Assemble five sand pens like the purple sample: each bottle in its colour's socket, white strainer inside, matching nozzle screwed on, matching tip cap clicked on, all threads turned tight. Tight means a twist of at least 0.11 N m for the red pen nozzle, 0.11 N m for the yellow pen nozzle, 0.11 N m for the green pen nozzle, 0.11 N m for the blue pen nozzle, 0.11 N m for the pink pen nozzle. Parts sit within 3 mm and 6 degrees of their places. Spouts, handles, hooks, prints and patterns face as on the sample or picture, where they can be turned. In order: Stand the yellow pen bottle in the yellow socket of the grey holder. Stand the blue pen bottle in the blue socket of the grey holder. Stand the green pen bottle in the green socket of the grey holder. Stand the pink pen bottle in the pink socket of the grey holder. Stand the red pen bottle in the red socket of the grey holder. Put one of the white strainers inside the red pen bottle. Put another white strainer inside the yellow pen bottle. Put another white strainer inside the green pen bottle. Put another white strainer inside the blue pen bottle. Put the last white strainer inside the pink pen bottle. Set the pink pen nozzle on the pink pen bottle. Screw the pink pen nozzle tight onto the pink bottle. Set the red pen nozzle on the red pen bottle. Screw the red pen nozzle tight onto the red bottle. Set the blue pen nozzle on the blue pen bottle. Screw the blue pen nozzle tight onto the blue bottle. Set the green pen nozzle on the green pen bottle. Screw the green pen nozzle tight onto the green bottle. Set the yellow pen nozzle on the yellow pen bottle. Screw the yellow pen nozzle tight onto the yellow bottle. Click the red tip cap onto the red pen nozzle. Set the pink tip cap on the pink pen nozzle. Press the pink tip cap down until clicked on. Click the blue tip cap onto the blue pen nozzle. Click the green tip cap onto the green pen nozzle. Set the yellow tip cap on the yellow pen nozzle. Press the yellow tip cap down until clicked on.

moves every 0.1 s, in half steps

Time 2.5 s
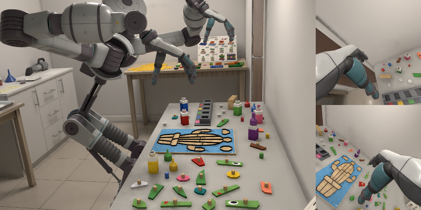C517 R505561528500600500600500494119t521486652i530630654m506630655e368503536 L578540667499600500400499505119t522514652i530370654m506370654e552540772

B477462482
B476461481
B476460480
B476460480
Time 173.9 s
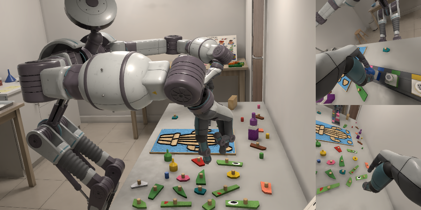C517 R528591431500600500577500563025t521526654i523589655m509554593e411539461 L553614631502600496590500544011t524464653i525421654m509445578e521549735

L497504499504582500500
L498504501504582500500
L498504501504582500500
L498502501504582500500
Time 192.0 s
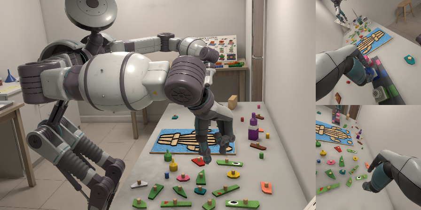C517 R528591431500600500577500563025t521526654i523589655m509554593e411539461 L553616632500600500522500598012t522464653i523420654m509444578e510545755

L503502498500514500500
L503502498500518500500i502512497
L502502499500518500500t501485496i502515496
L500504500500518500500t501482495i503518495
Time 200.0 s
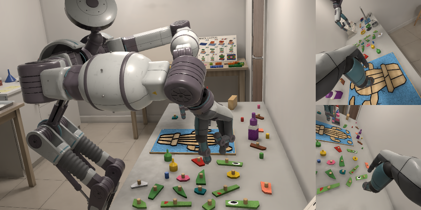C517 R528591431500600500577500563025t521526654i523589655m509554593e411539461 L516605560500600502498498600025t521474653i522410654m509446593e531527698

L462512427497442499500e512548424
L462516423496440498500e513572414
L460510412498432497500e506548388
L451516406498426497500e494528353
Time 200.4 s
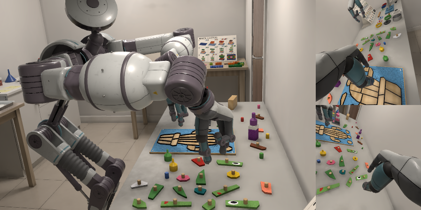C517 R528591432500600500577500563025t521526654i523589655m509554593e411539461 L508608544499600501456498590025t521474653i522410654m509446593e533537680

L449516398498424497500e482518333
L448528400498428497500e470524328
L454542406500442496500e465564348
L461552421500458496500e464608381
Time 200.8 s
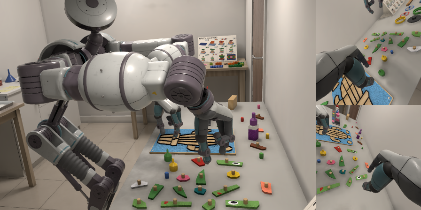C517 R528591431500600500577500563025t521526654i523589655m509554593e411539461 L499614525499600501421499562025t521474653i522410654m509446593e529543649

L474558450499476498500e471620426
L488550477e482598471
L499528494e491554494
hold
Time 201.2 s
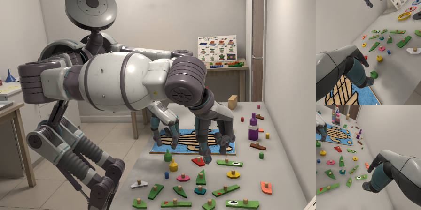C517 R528591431500600500577500563025t521526654i523589655m509554593e411539461 L496622520500600500417500556025t521474653i522410654m509446593e525562640

hold
hold
hold
hold
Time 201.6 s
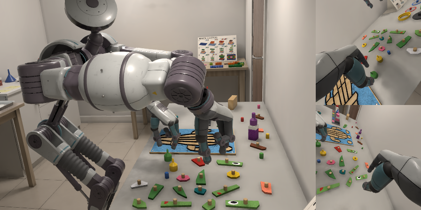C517 R528591431500600500577500563025t521526654i523589655m509554593e411539461 L496622520500600500417500556025t521474653i522410654m509446593e525562640

L502514499e496530500
L504528500e492556502
L504542500e490562504
L502542499e489558505
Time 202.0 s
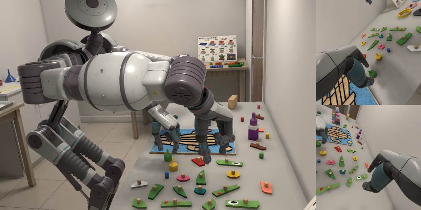C517 R528591431500600500577500563025t521526654i523589655m509554593e411540461 L497628520500600500417500556025t521474653i522410654m509446593e524570640

L500538500e488554503
L498532501e488550503
L501518502e492530502
L500508500
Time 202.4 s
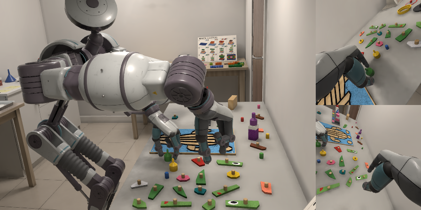C517 R528591431500600500577500563025t521526654i523589655m509554593e411539461 L497633520500600500417500556025t521474653i522410654m509446593e522580641

hold
hold
Lt500497500i500503500
L500502500t500493500i501506500
Lt500490500i501509500
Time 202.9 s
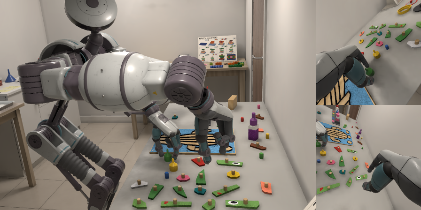C517 R528591431500600500577500563025t521526654i523589655m509554593e411539461 L497633520500600500417500556021t521471653i522413655m509446593e521580642

Lt500490500i501510500
Lt501495499i501506499m500500499
Lt501485496i502515496m500500496
Lt502475491i504525491
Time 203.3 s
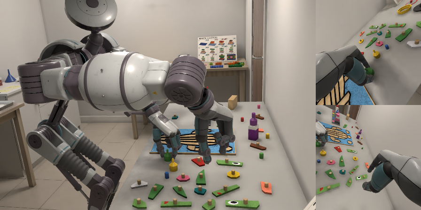C517 R528591431500600500577500563025t521526654i523589655m509554593e411539461 L497633520500600500417500556011t522464653i523420654m509446592e521580642

Lt503472490i505526490m500500496
Lt503472491i505528490m500500496
L500496500m500500496
L501474502m500500496
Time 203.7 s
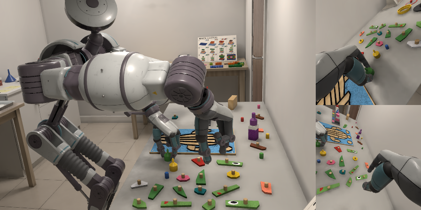C517 R528591431500600500577500563025t521526654i523589655m509554593e411539461 L497633520500600500417500556009t521463653i524420654m509446586e521580642

L504450507502498499500m500500496
L511430526e517462516
L519422547500496500500t504473491m500500496e525458536
L534428575500492500500e531462566
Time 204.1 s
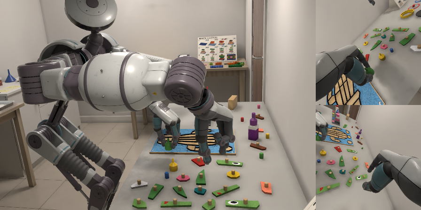C517 R528591431500600500577500563025t521526654i523589655m509554593e411539461 L499621525501600500416500555009t521462653i524420654m509446582e524574645

L544440595501490502500e531472584
L553458609501486502500m500499498e530482602
L554468615501484502500e526486606
L555476616502484499500e520488610
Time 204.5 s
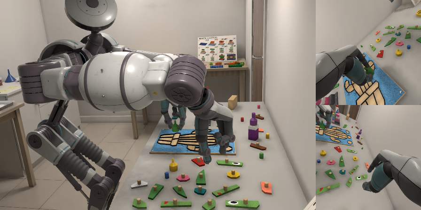C517 R528591431500600500577500563025t521526654i523589655m509554593e411539461 L508611545500600499412500547010t521462653i524420654m509445579e530569664

L553480617503484501500e515488613
L553482617503484501500e508490612
L556480618503484501500e503486616
L556480618503484501500t505473491e498488619
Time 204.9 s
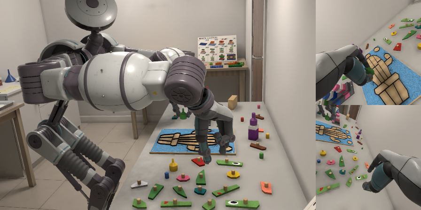C517 R528591431500600500577500563025t521526654i523589655m509554593e411539461 L519607568500600500407500537010t521462653i524420654m509445578e532567687

L556482618501484502500e491488623
L553482617500484500500e484488620
L553480617502484499500e479486619
L553480617503484501500e473484613
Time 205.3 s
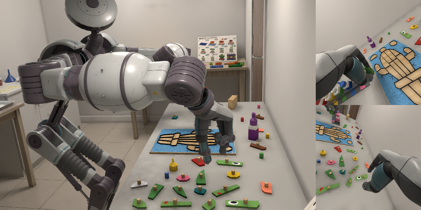C517 R528591431500600500577500563025t521526654i523589655m509554593e411539461 L530603592500600500404500527010t522462653i524420654m509445578e529565712

L555478616503484501500e468482611
L555480616503484501500e462482610
L555480616500484500500e456480607
L555482616500484500500e451482603
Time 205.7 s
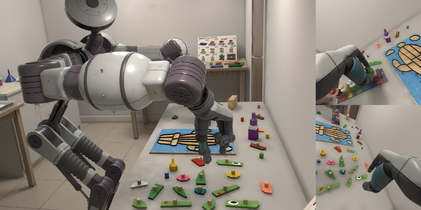C517 R528591431500600500577500563025t521526654i523589655m509554593e411539461 L541599616500600500401500516010t522462653i524420654m509445578e521562734

L553484617502484499500e447484601
L554492615502484499500e443488598
L553506613500486500500e437494593
L545526597500490500500e442502578
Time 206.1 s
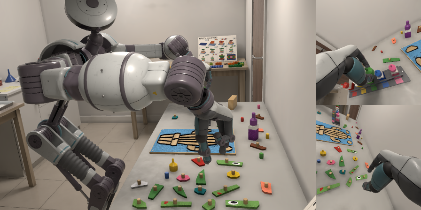C517 R528591431500600500577500563025t521526654i523589655m509554593e411539461 L551598639500600500400500506010t522462653i524420654m509445578e509559754

L535542577502494499500
L519554547
L511548521500498500500
L503532505
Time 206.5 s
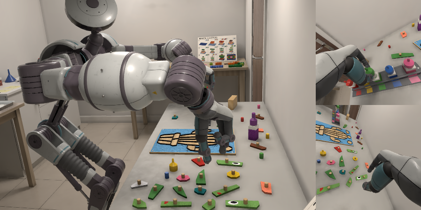C517 R528591431500600500577500563025t521526654i523589655m509554593e411540461 L556607650500600501400500503010t522462653i524420654m509445578e502562763

hold
hold
hold
L498502501
L496506500501500497500
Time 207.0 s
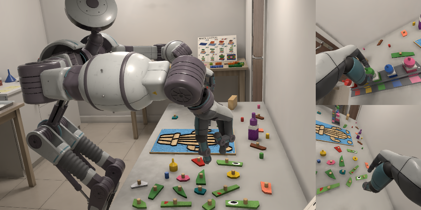C517 R528591431500600500577500563025t521526654i523589655m509554593e411540461 L556608650500600501400500502010t522462653i524420654m509445578e501563763

L496508500500500496500t505473491
L496510500501500494500
L497512502
L498512501
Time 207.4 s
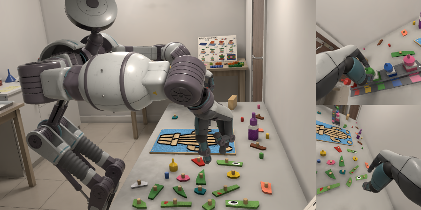C517 R528591431500600500577500563025t521526654i523589655m509554593e411540461 L555610650503600501400503503010t523463653i524420654m509445578e501564763

L500510500499500498500
L500500500500500500500
hold
hold
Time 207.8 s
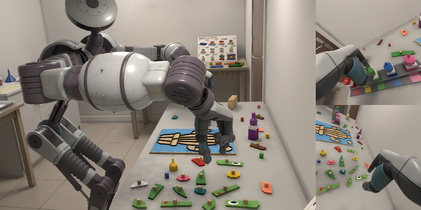C517 R528591431500600500577500563025t521526654i523589655m509554593e411540461 L555610651503600501400503503010t523463653i524420654m509445578e501564764

hold
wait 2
L500496500
L502492499497500499500
L502492499
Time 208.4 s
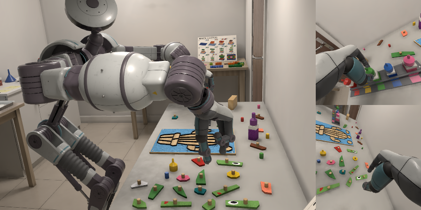C517 R528591431500600500577500563025t521526654i523589655m509554593e411540461 L556609650503600500400503502010t523463653i524420654m509445578e501564764

L501496502
hold
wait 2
L500502500501500502500
L503508501
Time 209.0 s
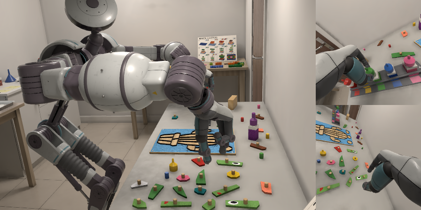C517 R528591431500600500577500563025t521526654i523589655m509554593e411540461 L555609651503600500400503502010t523463653i524420654m509445578e500564764

L503510501502500503500
L503512501
L500510500
L500510500
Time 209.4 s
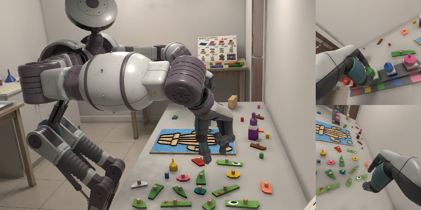C517 R528591431500600500577500563025t521526654i523589655m509554593e411540461 L556611651501600501400501502010t523463653i524420654m509445578e501565763

L500508500
L500508500
L499510498
L499510498
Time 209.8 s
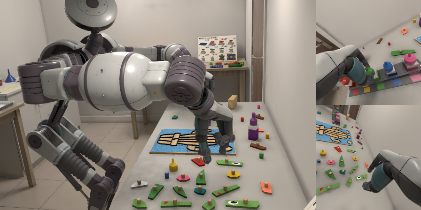C517 R528591431500600500577500563025t521526654i523589655m509554593e411540461 L556613651501600501400501502010t523463653i524420654m509445578e500566763

L500508500
hold
L500500500
hold
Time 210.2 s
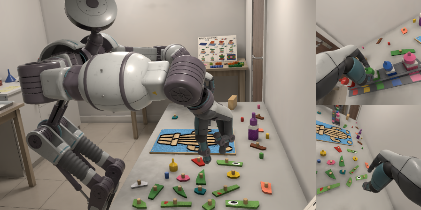C517 R528591431500600500577500563025t521526654i523589655m509554593e411540461 L556614651502600501400502502010t523463653i524420654m509445578e500566763

hold
hold
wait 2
L500500500500502500500
L500502500500524500500
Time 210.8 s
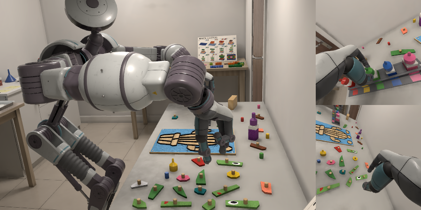C517 R528591431500600500577500563025t521526654i523589655m509554593e411540461 L556614651502600501400502503010t523463653i524420654m509445578e500566763

L503502501500554500500
L502502503500574500500
L502502503500582500500
L503502501498584501500
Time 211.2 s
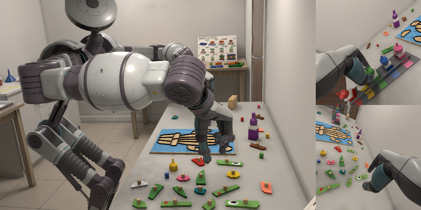C517 R528591431500600500577500563025t521526654i523589655m509554593e411540461 L556614651502600502411501545010t523463653i524420654m509445578e493564771

L502502499498584501500
L502502499498584501500t502473491
L502502499498584501500
L503502501498584501500
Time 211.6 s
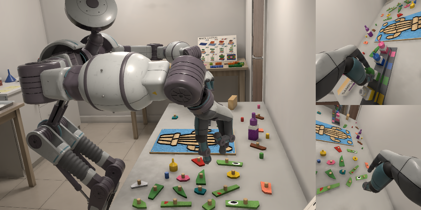C517 R528591431500600500577500563025t521526654i523589655m509554593e411540461 L556614650503600500450501587010t523463653i524420654m509445578e490562774

L503502498498582501500
L503502498499582503500
L501502497501584502500
L501504497501584502500
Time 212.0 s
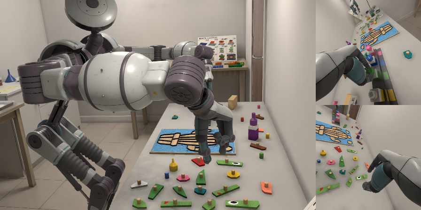C517 R528591431500600500577500563025t521526654i523589655m509554593e411540461 L557614650503600498504502600010t523463653i524420654m509445578e496566768

L501504497501584502500
L501502497501584502500
L499504498503584501500
L498504497503584501500
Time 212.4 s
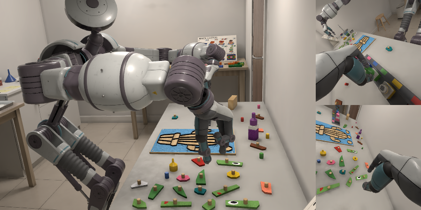C517 R528591431500600500577500563025t521526654i523589655m509554593e411540461 L557614650501600496558502581010t523463653i524420654m509445578e506570756

L498502497506584501500
L499502498506584501500
L499502498504584500500
L499504498503582501500
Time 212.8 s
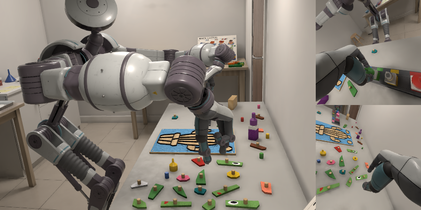C517 R528591431500600500577500563025t521526654i523589655m509554593e411540461 L556614649500600497593501537010t523463653i524420654m509445578e515571742

L499504498504582500500
L497502499504582500500
L497502499504582500500
L497502499504582500500
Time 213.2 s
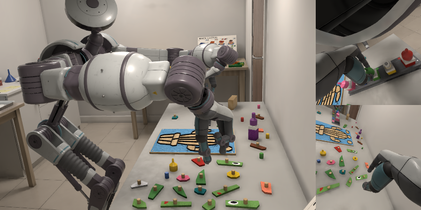C517 R528591431500600500577500563025t521526654i523589655m509554593e411540461 L556614649498600498598501481010t523463653i524420654m509445578e522565731

L498502501503582498500
L498500501502582499500
L499500503502582499500
L498500501502570499500
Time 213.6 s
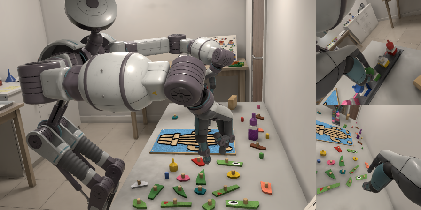C517 R528591431500600500577500563025t521526654i523589655m509554593e411540461 L555614649498600499573501432010t523463653i524420654m509445578e526545725

L498500501502542499500
hold
hold
L501500502502502499500t501477493i503524492e500474496
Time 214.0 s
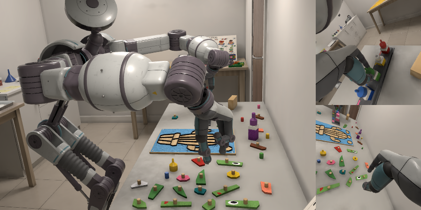C517 R528591431500600500577500563025t521526654i523589655m509554593e411540461 L555614649498600500559501419010t523463653i524420654m509445578e526541723

L500500500502504499500t500490497i501510497e500470493
L500500500t501500500i501500500e500476496
Lt501501500i501499500
hold
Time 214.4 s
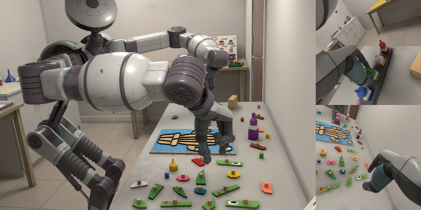C517 R528591431500600500577500563025t521526654i523589655m509554593e411540461 L555614649498600501558502418013t523465653i524418655m509445578e526537722

L501500502500492500500t500500499i500499500
L501500502499456498500t500501500i500498500
L501500502500416496500t500503500i499496500e493516523
L504502502498392497500t500504500e486514539
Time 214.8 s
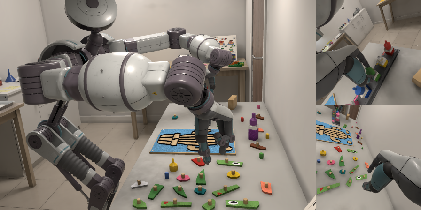C517 R528591431500600500577500563025t521526654i523589655m509554593e411540461 L555614650500600501578500437016t523466653i524416655m509445578e526538724

L503500501499388498500t500503500i500499500
L503500501497388499500i500501500m500501502e475516562
L503500501498388501500t499501500i499500500m500501507e469512571
L501500502496388500500m500501510
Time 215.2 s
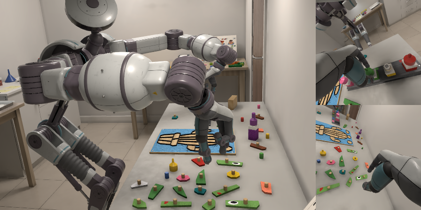C517 R528591431500600500577500563025t521526654i523589655m509554593e411540461 L556614650501600501600499499019t523469653i523415655m509445580e521541735

L501498502496388500500m500501509e451506591
L499500503496390500500i500499500m500500503
L502498503497390499500m500500503e435492596
L501500502497388499500m500500503
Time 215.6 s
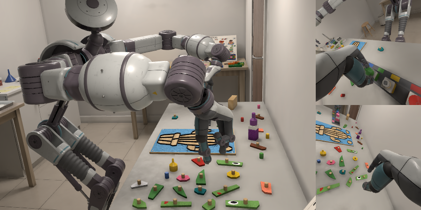C517 R528591431500600500577500563025t521526654i523589655m509554593e411540461 L556614650500600502566498575019t522470653i523414655m509446589e511541753

L501498502496390498500m500500503e428486589
L499500503494402499500m500499502
L499498503494412499500e445478560
L498498501496420498500
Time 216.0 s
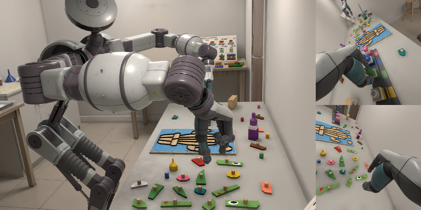C517 R528591431500600500577500563025t521526654i523589655m509554593e411540461 L557614651499600501503499600020t522470653i523414655m509446592e499538766

L497498499498430497500m500500501
L497500499498436497500e473474521
L498500501499438498500
L498500501499438498500e486474508
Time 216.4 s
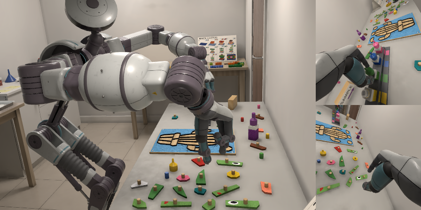C517 R528591431500600500577500563025t521526654i523589655m509554593e411540461 L556614651500600501457499590020t522470653i523414655m509446593e493532771

L498500501499440498500
L499498498499442498500e501488497
L498500501499440498500
L499498498501432497500
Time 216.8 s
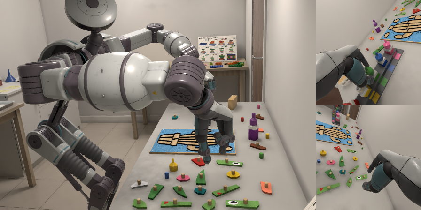C517 R528591431500600500577500563025t521526654i523589655m509554593e411540461 L556614651500600500424500565020t522470653i523414655m509446593e493530771

L499500498501424497500e528502476
L499500498499418498500
L499500498500408500500e554488443
L497502499502400499500
